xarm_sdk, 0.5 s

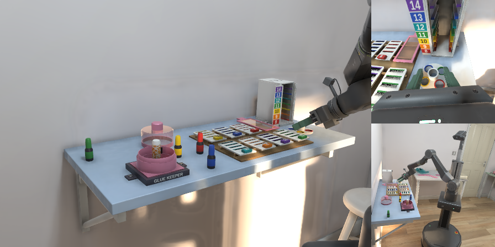R -52 -692 23, 55 -62 -57, -75 -66 -1, 52. Camera 400 375 333, -6 -96 -27, -100 6 1
arm.set_servo_cartesian([-51.8, -691.9, 23.1, -179.3, -55.5, -49.4])
arm.set_gripper_position(405)

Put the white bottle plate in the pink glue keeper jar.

arm.set_servo_cartesian([-51.9, -691.5, 23.3, -179.4, -55.6, -49.5])
arm.set_gripper_position(110)
